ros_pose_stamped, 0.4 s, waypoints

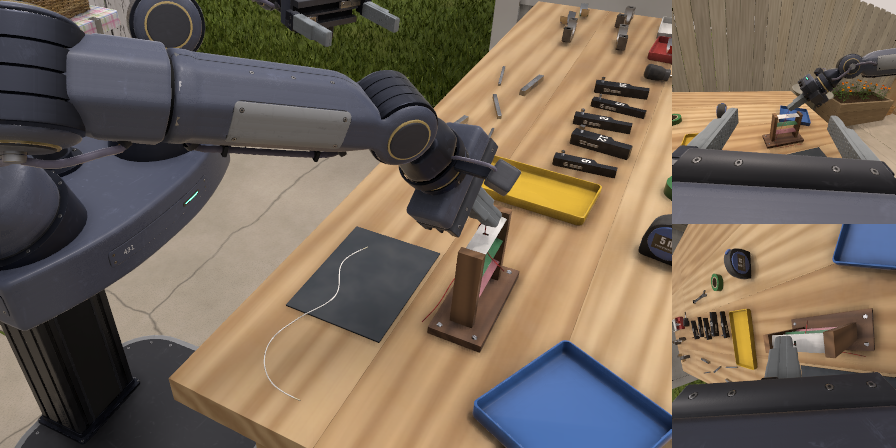R 621 69 952, 36 55 -75, -10 -78 -62, 0. L 370 250 1081, 88 -46 -7, -46 -89 6, 110. Camera 735 -551 1392, -37 72 -60, 90 44 -2
right_pose: {position: {x: 0.6212, y: 0.0689, z: 0.9522}, orientation: {x: -0.931, y: 0.104, z: -0.156, w: 0.313}}
right_gripper: {position: 0.0000}
left_pose: {position: {x: 0.3697, y: 0.2500, z: 1.0809}, orientation: {x: 0.716, y: -0.152, z: 0.656, w: 0.184}}
left_gripper: {position: 0.1100}

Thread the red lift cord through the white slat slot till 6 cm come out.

right_pose: {position: {x: 0.6267, y: 0.0690, z: 0.9416}, orientation: {x: -0.931, y: 0.104, z: -0.156, w: 0.313}}
left_pose: {position: {x: 0.3698, y: 0.2499, z: 1.0809}, orientation: {x: 0.716, y: -0.153, z: 0.657, w: 0.183}}
